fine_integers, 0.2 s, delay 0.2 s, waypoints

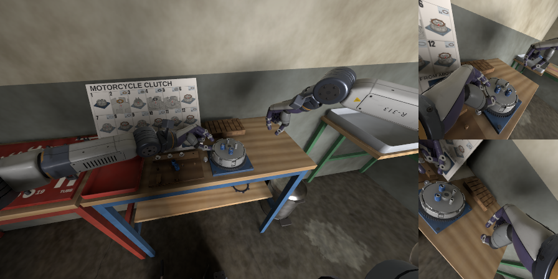R 525 -330 978, 0 0 -100, 94 34 0, 10, tips 15 29 124, 15 64 125, 6 44 74, -10 40 66, -21 39 60. L 534 -88 937, -23 -80 -56, -92 36 -15, 15, tips 15 -26 124, 15 -68 125, 6 -43 74, -10 -40 66, -21 -39 59. Base. Camera 133 -14 1308, 75 -13 -65, -18 -98 0
52478,-33039,97828,17978,25755,-50,964,1504,2887,12444,1518,6350,12499,621,4351,7412,-1002,4020,6598,-2133,3919,5961,53359,-8768,93721,12095,-19396,8210,1502,1507,-2577,12404,1525,-6829,12549,623,-4328,7418,-997,-4003,6584,-2112,-3893,5936,0,0,0

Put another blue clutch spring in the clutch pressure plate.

52518,-33122,97820,18100,25665,-52,844,1538,2981,12371,1484,6384,12501,644,4355,7383,-1009,4017,6578,-2106,3923,5969,53885,-5815,92721,10260,-22575,6952,1487,1486,-2627,12376,1501,-6733,12518,612,-4344,7332,-1000,-4001,6586,-2069,-3855,5900,-83,6,0
